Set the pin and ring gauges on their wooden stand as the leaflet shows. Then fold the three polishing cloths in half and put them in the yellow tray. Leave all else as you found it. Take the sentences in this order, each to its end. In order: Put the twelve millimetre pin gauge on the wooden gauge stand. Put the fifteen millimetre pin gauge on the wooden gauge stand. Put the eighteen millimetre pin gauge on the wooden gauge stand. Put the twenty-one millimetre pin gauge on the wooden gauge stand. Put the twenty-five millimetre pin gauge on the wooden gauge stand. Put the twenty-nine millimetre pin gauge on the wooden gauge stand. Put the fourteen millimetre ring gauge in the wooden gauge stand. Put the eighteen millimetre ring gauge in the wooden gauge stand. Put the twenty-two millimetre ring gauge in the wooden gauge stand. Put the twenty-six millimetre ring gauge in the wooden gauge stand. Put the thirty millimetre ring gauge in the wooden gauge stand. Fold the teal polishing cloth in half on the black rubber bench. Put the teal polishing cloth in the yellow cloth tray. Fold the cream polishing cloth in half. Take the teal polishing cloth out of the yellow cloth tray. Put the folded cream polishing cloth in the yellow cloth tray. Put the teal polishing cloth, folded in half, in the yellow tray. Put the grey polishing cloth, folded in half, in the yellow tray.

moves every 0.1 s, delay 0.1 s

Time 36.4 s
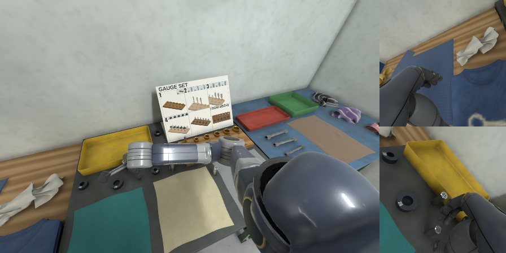C541 R446634331500600500437500578031t515524624i524570625m506570625r490540566l479539560e537602331 L360595239500600500571500429096t515512623i521394624m504394625r487393622l472396602e397599168 E466541

R501510499
R501509499
R501507499500500501500
hold
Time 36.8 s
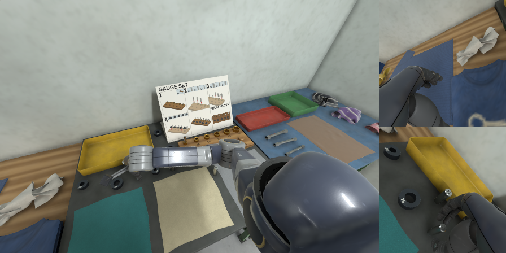C541 R446638331500600500436500577031t515524624i524570625m506570625r490540566l479539560e538604330 L360595239500600500571500429096t515512623i521394624m504394625r487393622l472396602e397599168 E466541

hold
hold
Rt500505500i500497500m500496500
hold
Rm500496500
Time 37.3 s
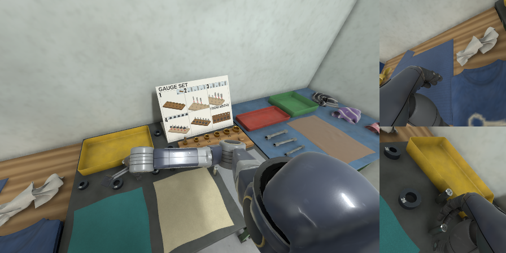C541 R446639331500600500436500577027t515526624i524568625m506568625r490540566l479539560e538604329 L360595239500600500571500429096t515512623i521394624m504394625r487393622l472396602e397599168 E466541

Rt500504500i500497500m500496500
Rt500504500m500496500
Rt500504500i500497500m500496500
Rt500504500i500497500m500496500
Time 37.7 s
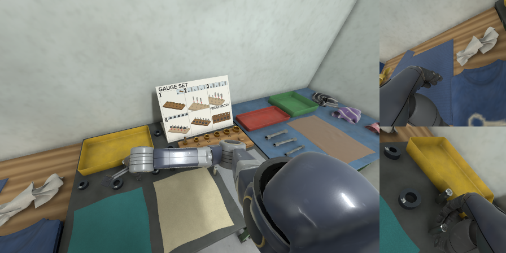C541 R446638331500600500436500577018t515531624i524565625m506563625r490540566l479539560e538604329 L360595239500600500571500429096t515512623i521394624m504394625r487393622l472396602e397599168 E466541

Rt500504500i500497500m500496500
Rt500504500i500497500m500496500
Rt500504500i500497500m500498500
Rt500499500i500497501m500501500
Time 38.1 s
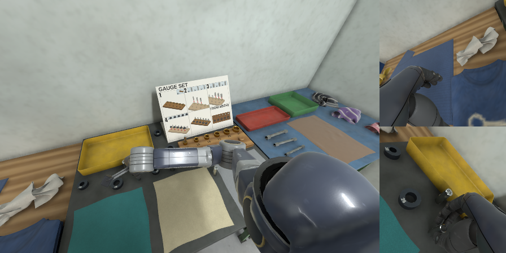C541 R446638331500600500436500577011t515535625i524561625m506560625r490540566l479539560e538604329 L360595239500600500571500429096t515512623i521394624m504394625r487393622l472396602e397599168 E466541

Ri500497501
Ri500495500
Ri500493500
Ri500493500
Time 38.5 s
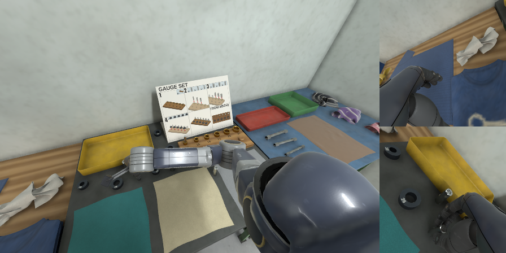C541 R446638331500600500436500577011t515533625i524557626m506561625r490540566l479539560e538604329 L360595239500600500571500429096t515512623i521394624m504394625r487393622l472396602e397599168 E466541

Rt500502499i499498499
Rt501509498i498497498m500496499r500500499l500500499
Rt501512497i499497498m500494498r500500497l500500497
Rt501512497i499496498m500493498
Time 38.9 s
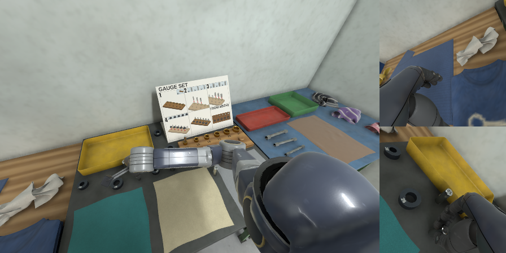C541 R446638331500600500436500577006t515536624i523553625m506561625r490540565l479539559e538604329 L360595239500600500571500429096t515512623i521394624m504394625r487393622l472396602e397599168 E466541

Rt501512496i499495498m500492497r500500497
Ri499495498m499491496r500500497l501501498
Rt500512496m499490496l501501498
Ri499497499r500500497l501501498
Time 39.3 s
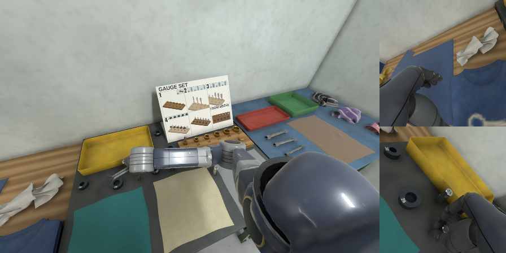C541 R446638331500600500436500577003t516538624i523550624m506561626r490540561l479540556e538604329 L360595239500600500571500429096t515512623i521394624m504394625r487393622l472396602e397599168 E466541

Rl500500498
Rr500501497l500500498
R502496500
R502489500m500490495l500501498
R501480500e495489507
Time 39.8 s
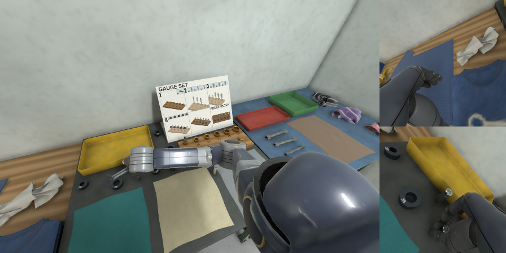C541 R446638331500600500436500577002t516538624i523550624m506561626r490541558l479540553e538604329 L360595239500600500571500429096t515512623i521394624m504394625r487393622l472396602e397599168 E466541

R501472499t499511496i500499499r500501499e492485510
R501466500t499512495i500498499m500489495l500501499e491484509
R501464500t499514495r499501499e490483509
R504466502t500516494i499497499m500487494r499501499e493483508
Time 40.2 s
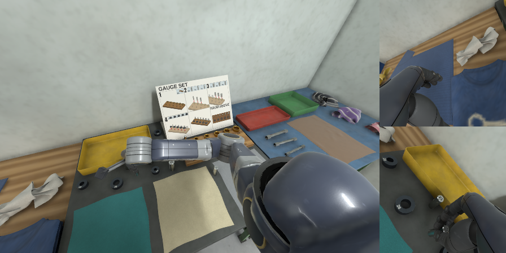C542 R446626331500600500437500577002t516538624i523550624m506561626r490542557l478542551e535598333 L360595239500600500571500429096t515512623i521394624m504394625r487393622l472396602e397598168 E466541

R508471505500501500500t500517494e499486507
R515480511500502500500i499497499
R523490518500503500500t499516494r500501500
R528496523500504500500
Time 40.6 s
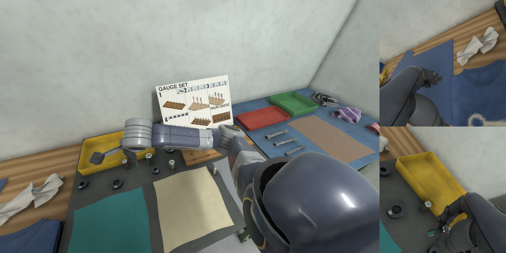C541 R449614334500600500438500578002t516539624i523550624m507561626r490542556l478542551e536593336 L360595239500600500571500429096t515512623i521394624m504394625r487393622l472396602e397598168 E466541

R530498524500505500500
R530499523500505500500e529502496
R530500523500505500500m499486493e529501495
R530500524500505499500e527501494
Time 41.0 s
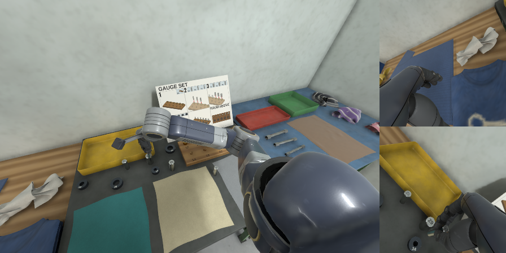C542 R461613344500600500443500582002t516539624i523549624m507561626r490543556l478542551e548594334 L360595239500600500571500429096t515512623i521394624m504394625r487393622l472396602e397598168 E466541

R530499524500504499500e525501493
R529499524500504500500e525503491
R529500524500505500500e523503491
R530500524501505500500e522502490
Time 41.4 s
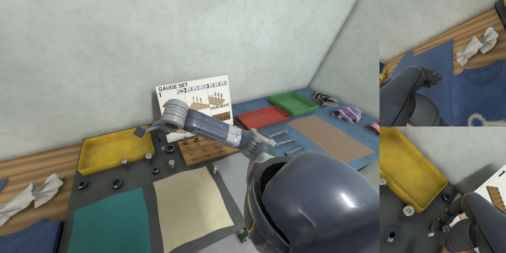C542 R474614354500600500449500586002t516538624i523549624m507561626r490543556l478542551e559595330 L360595239500600500571500429096t515512623i521394624m504394625r487393622l472396602e397598168 E466541

R530499523501505500500i499499499e521502490
R530499523500505500500e519501491
R529499523500504500500e517501491
R529499524500504500500e515500491
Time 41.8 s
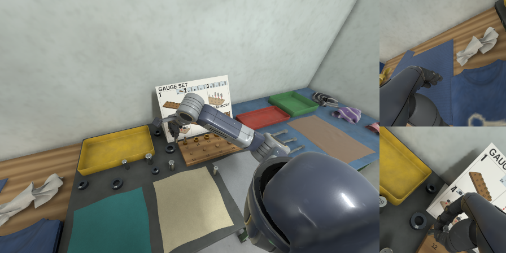C541 R487614365500600500456500590002t516539624i523550624m507561626r490543556l478542551e569596326 L360595239500600500571500429096t515512623i521394624m504394625r487393622l472396602e397598168 E466541

R529499524500505500500e514499492
R530499524501505500500t498516494i500498500m499485493e513499492
R530499523501505500500e512499493
R527503521500504500500
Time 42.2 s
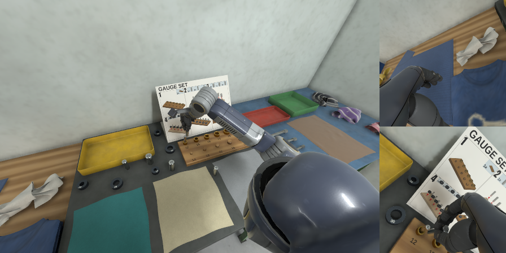C542 R500614375500600500462500592002t516539624i523550624m507561626r490543556l478542551e575596322 L360595239500600500571500429096t515512623i521394624m504394625r487393622l472396602e397598168 E466541

R522508518500503500500
R515516512500503500500i500500499m498485492
R508524505
R503525501
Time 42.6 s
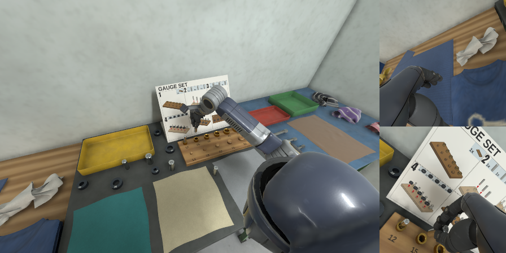C542 R509617383500600500467500594002t515538624i523549624m507561626r490543556l478542551e578598318 L360594239500600500571500429096t515512623i521394624m504394625r487393622l472396602e396598168 E466541

R501520499
R501513499e501504495
hold
hold
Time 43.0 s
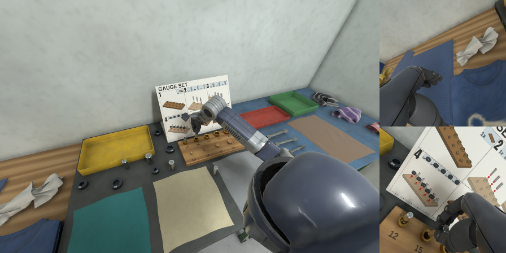C542 R510627384500600500467500594002t515539624i523550624m506561626r490543556l478542551e578603314 L360595239500600500571500429096t515512623i521394624m504394625r487393622l472396602e396598168 E466541

R500499499
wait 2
R500500498501500499500
R500501498502500498500
R499503497502500497500
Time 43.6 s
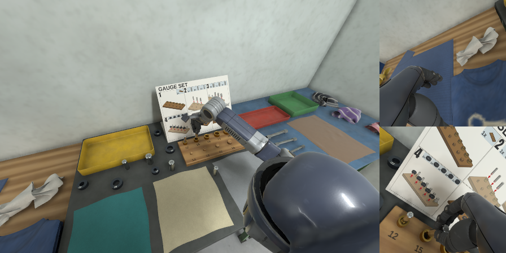C542 R510627384501600500467500594002t515539624i523550624m506561626r490543556l478542551e578603314 L360595239500600500571500429096t515512623i521394624m504394625r487393622l472396602e396598168 E466541

R499503497502500497500i500500501m500484492
R499503496502499497500
R499502497502500497500
hold
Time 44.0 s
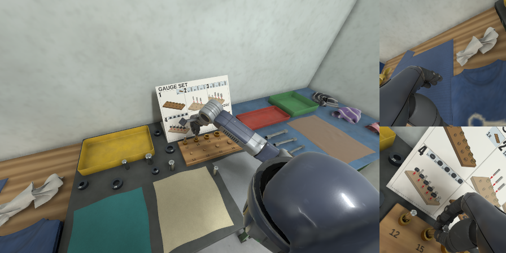C542 R510629383505600503467499594002t515538624i523550624m507561626r490543556l478542551e578603314 L360595239500600500571500429096t515512623i521394624m504394625r487393622l472396602e397598168 E466541

R500500499500500500500
hold
hold
hold
R501500499
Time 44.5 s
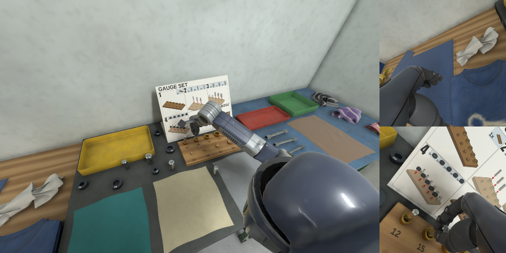C542 R509629383507600504467498594002t515538624i523550624m507561626r490543556l478542551e577603314 L360595239500600500571500429096t515512623i521394624m504394625r487393622l472396602e396598168 E466541

R502501500
R502502500
R501503499
R501504499
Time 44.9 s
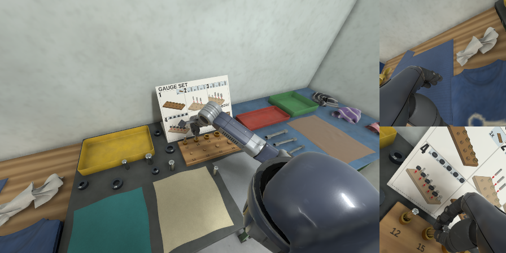C541 R510630383506600504467498594002t515538624i523550624m507561626r490543556l478542551e578604314 L360595239500600500571500429096t515512623i521394624m504394625r487393622l472396602e397598168 E466541

R501504499
R500503499
R500502500
R500502500
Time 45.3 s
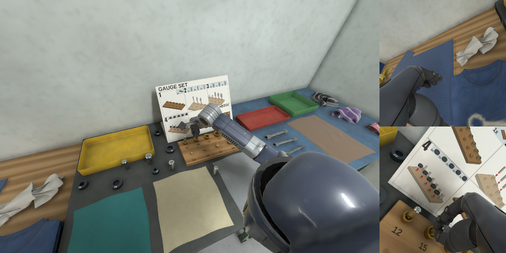C542 R510632383507600504467498594002t515538624i523550624m507561626r490543556l478542551e577605313 L360595239500600500571500429096t515512623i521394624m504394625r487393622l472396602e396598168 E466541

hold
R501501499
R501501499
R501501499
